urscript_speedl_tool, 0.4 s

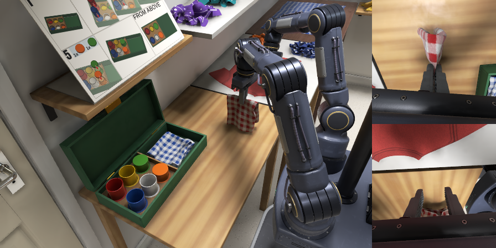R 308 682 1133, -21 90 -38, 88 0 -48, 38. L 175 655 921, -4 100 2, -67 -1 -75, 3. Base. Camera 802, -5 64 77, 100 8 0

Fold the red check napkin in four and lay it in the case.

speedl(in_tool([0.000, 0.000, 0.000, 0.00, 0.00, 0.00]), a=5) # right
rq_move(166) # right
speedl(in_tool([0.012, 0.094, -0.032, -0.06, -0.11, 0.61]), a=5) # left
rq_move(255) # left
set_base([0.000, 0.000, 0.000])
